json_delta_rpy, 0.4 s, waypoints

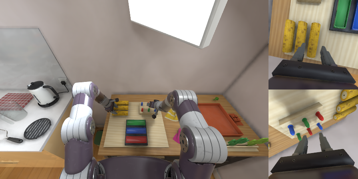R 573 -136 138, 61 29 -74, -2 94 35, 41. L 540 172 103, 17 -37 -91, -98 0 -18, 53. Base. Camera 26 1 854, 72 1 -69, 1 -100 0

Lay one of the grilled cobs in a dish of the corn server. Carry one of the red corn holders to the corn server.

{"right": {"position": {"x": 54.2, "y": 4.6, "z": -7.7}, "rotation": {"roll": -19.6, "pitch": -7.9, "yaw": 16.8}, "grip": 0.38}, "left": {"position": {"x": 0.2, "y": 0.0, "z": -0.2}}}
